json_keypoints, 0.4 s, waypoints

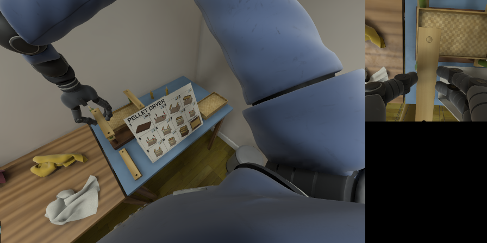R 588 224 1034, -1 -1 -100, 37 -93 0, 30, tips 0 -26 176, 15 27 178, -15 27 178. Base. Camera 127 -26 1481, 57 -20 -80, -33 -94 0
{"arm": {"points": [589.8, 225.0, 1153.7, 578.8, 247.0, 1033.6, 597.6, 200.5, 1033.8], "thumb": [0.0, -25.8, 175.8], "index": [15.2, 26.8, 177.7], "middle": [-15.2, 26.9, 177.6]}, "base": [0.0, 0.0, 0.000]}

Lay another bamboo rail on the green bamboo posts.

{"arm": {"points": [684.9, 251.9, 1146.9, 677.7, 267.8, 1026.9, 691.2, 235.0, 1027.0], "thumb": [0.0, -6.9, 168.7], "index": [15.2, 10.1, 172.8], "middle": [-15.2, 11.3, 172.7]}, "base": [0.0, -0.1, 0.000]}
